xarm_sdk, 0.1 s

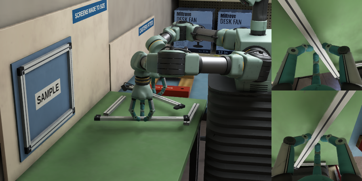R 468 -131 905, 0 0 -100, -65 -76 0, 26, tips 0 -25 146, 15 11 144, -15 11 144. L 484 178 906, 0 0 -100, 12 -99 0, 25, tips 0 25 146, 14 -11 144, -14 -11 144. Base. Camera 241 1811 1581, 15 -93 -32, -99 -16 0
right.set_servo_cartesian([468.2, -131.2, 905.4, -179.9, -0.1, -40.8])
right.set_gripper_position(153)
right.move_thumb(0.0, -25.3, 146.3)
right.move_index(14.6, 11.4, 144.1)
right.move_middle(-14.5, 11.3, 144.5)
left.set_servo_cartesian([484.4, 177.7, 905.6, 180.0, -0.1, 6.8])
left.set_gripper_position(149)
left.move_thumb(0.0, 25.3, 146.5)
left.move_index(14.0, -11.2, 143.8)
left.move_middle(-14.3, -11.2, 143.9)
base.move(0.0, 0.0, 0.0)

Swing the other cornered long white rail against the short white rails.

right.set_servo_cartesian([456.0, -173.0, 901.1, -179.9, 0.0, -28.8])
right.set_gripper_position(66)
right.move_thumb(0.0, -16.2, 142.8)
right.move_index(11.4, 6.6, 142.0)
right.move_middle(-11.2, 6.6, 142.4)
left.set_servo_cartesian([492.5, 136.2, 893.3, 180.0, -0.1, -4.7])
left.set_gripper_position(61)
left.move_thumb(0.0, 16.8, 143.2)
left.move_index(11.5, -6.5, 141.9)
left.move_middle(-11.7, -6.3, 142.0)
base.move(0.1, 0.1, 0.0)
